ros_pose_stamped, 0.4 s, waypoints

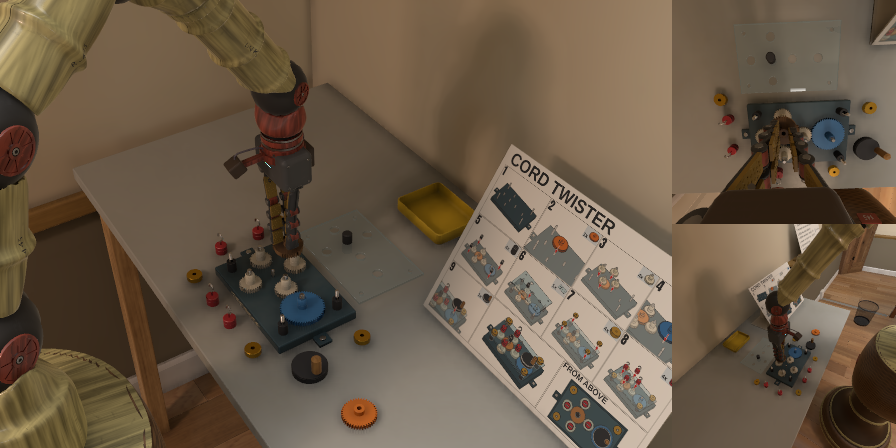R 519 263 98, 0 0 -100, 5 -100 0, 14. Base. Camera 42 -740 1034, 38 67 -64, 87 -50 -1
pose: {position: {x: 0.5193, y: 0.2633, z: 0.0981}, orientation: {x: -1.000, y: -0.024, z: -0.001, w: 0.002}}
gripper: {position: 0.0140}
base: {forward: 0.0000, left: 0.0000, turn_left: 0.000}

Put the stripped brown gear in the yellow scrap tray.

pose: {position: {x: 0.6795, y: 0.2603, z: 0.0969}, orientation: {x: -1.000, y: -0.024, z: -0.002, w: 0.001}}
gripper: {position: 0.0004}
base: {forward: 0.0001, left: 0.0001, turn_left: 0.000}
